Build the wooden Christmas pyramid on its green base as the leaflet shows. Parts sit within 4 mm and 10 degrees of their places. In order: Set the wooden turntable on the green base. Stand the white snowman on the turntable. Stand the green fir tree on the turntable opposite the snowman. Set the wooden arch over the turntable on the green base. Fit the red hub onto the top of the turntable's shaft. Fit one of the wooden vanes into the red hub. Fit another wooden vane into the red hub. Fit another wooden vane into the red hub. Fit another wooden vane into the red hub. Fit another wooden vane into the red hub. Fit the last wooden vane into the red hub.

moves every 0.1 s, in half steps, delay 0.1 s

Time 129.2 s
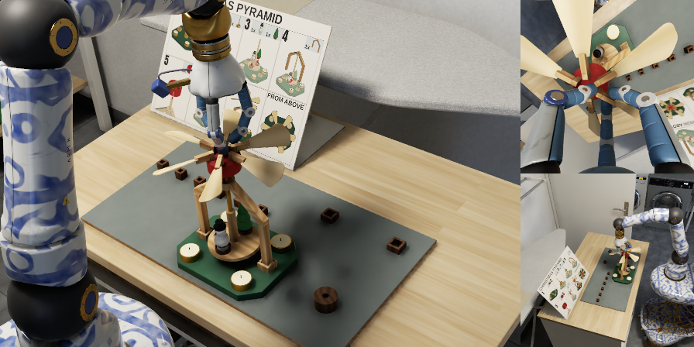C538 R473680505504599490518509598016t500475647i511505645m490504645e430597444

hold
Ri498499499m502500499
Ri499500500m501500500
Rt500499500i501501500m499501500
Rt500498500i501501500m498501500
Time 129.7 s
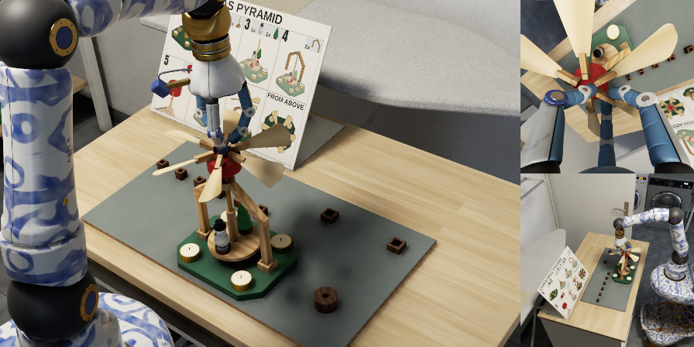C538 R473680505504599490518509598016t500475647i511505645m490504645e430597444

Rt500497500i502502500m498501500
Rt500496500i503502500m497502500
Ri504502500m496502500
Rt500501500i507505501m492506501
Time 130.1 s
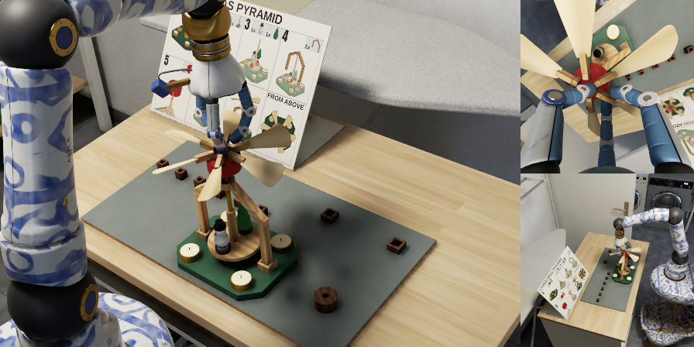C538 R473680505504599490518509598023t500471647i514507645m487506645e430597444

R500488500t500503500i507505501m492506501
R500474500t500504500
R502462499
R502454499m498501501
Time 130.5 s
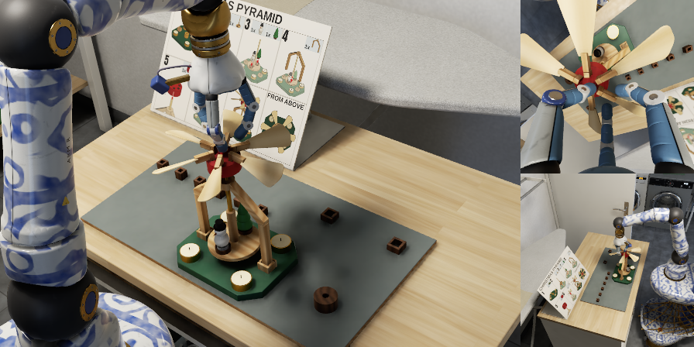C538 R473676505504599490518509598033t500474647i521512646m480511646e430596443

R500444500
R500440500
R500450500
R500468500
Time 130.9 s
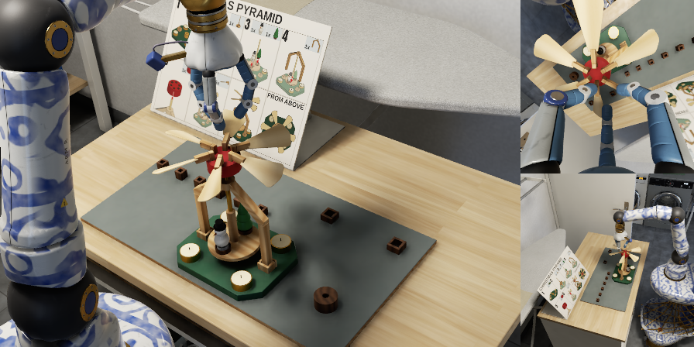C538 R473665505504599491518508598034t500475647i521512646m478512647e429596441

R500486500
hold
hold
hold
hold
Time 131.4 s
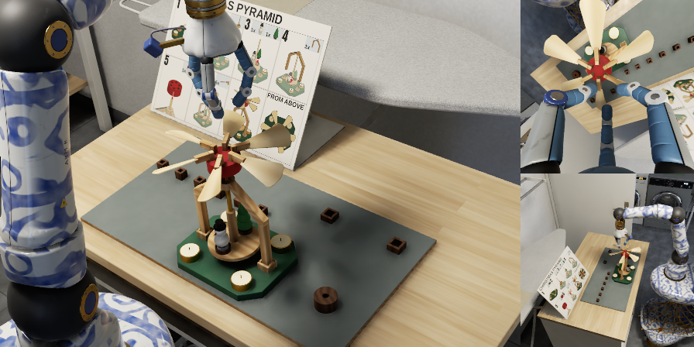C538 R473662505504599490518509598034t500475647i521512646m478512647e429596441

hold
R494490494t500495500i505503501m496503500
R490480487t500489500i510506501m491506500
R483466478t500485500i514508500m486508500
R479460475t500483500i516510500m484509500
R481466479t500482500i516510500m483510500
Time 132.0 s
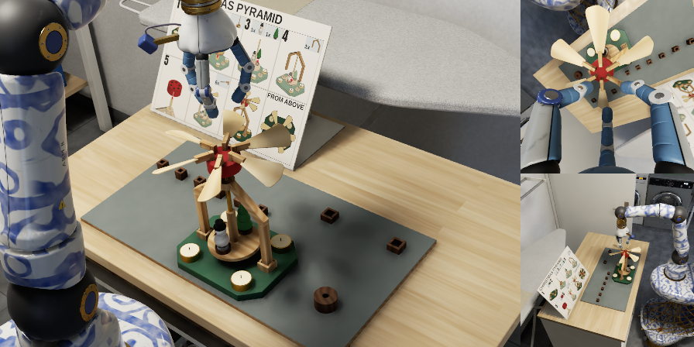C538 R470657502504599491518509598057t500463647i531518647m469518647e428594436

R488480486500502500500t500482500i517510500m483510500
R496492493t500481499i517510499m483510499
R498496497t500482499i517510499m483510499
Rt500483499i517510499m484510499
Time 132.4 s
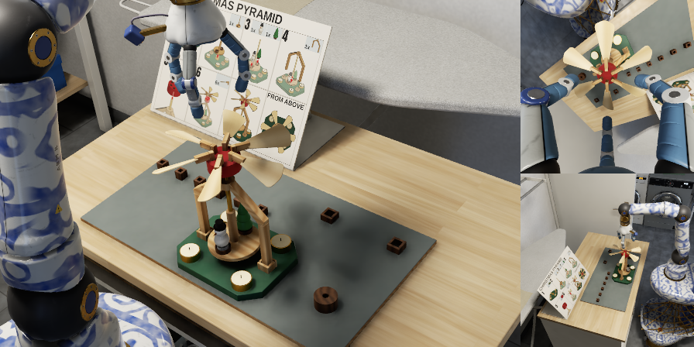C538 R468653499504599491519508598102t500440647i551529647m449529647e427594434

Rt500482500i517509500m484509500
Ri513507500m488507500
Ri507504500
Rt500496500
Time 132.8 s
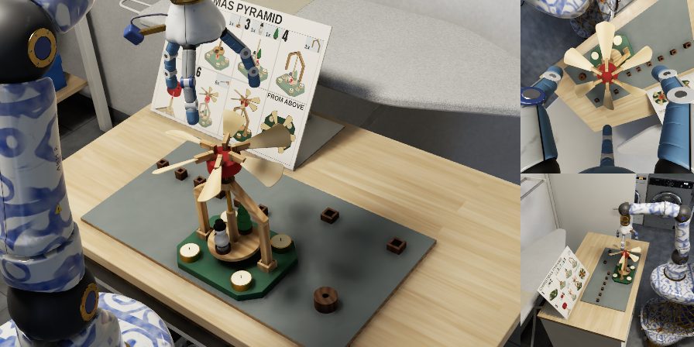C538 R468653499504599491519508598142t500420647i570540647m430540647e427594434

Rt500498500
hold
hold
hold
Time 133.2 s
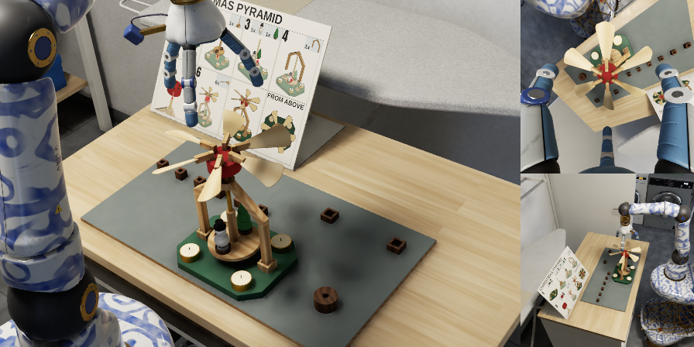C538 R468653499504599491519508598142t500418647i571541647m429541647e427594434

hold
hold
hold
hold
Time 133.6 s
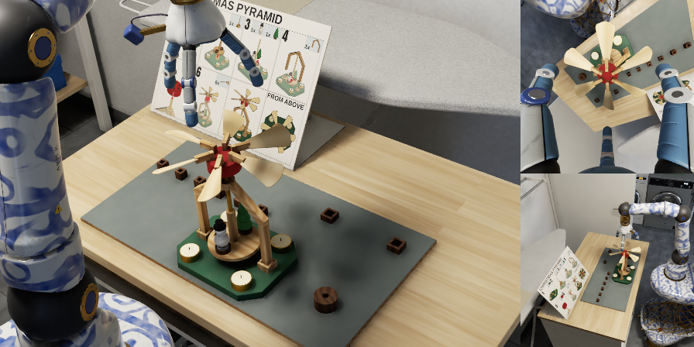C538 R468653499504599491519508598142t500418647i571541647m429541647e427594434

hold
hold
hold
hold
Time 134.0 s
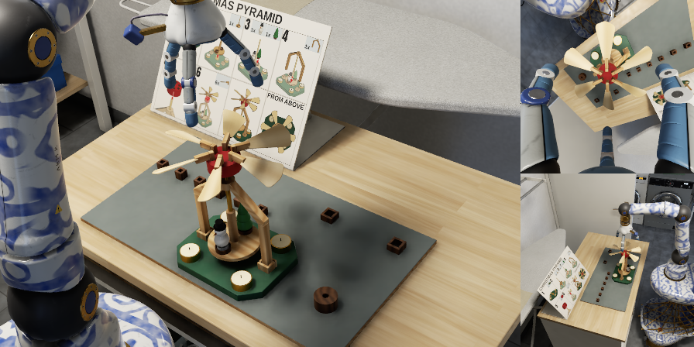C538 R468653499504599491519508598142t500418647i571541647m429541647e427594434

done
